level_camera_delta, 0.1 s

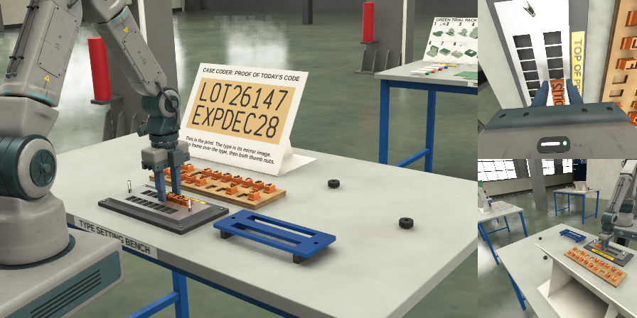R -190 497 1356, 0 100 0, 66 0 75, 35. Base. Camera 535, -1 29 96, 100 5 0

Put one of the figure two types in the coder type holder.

R500500500500500500498
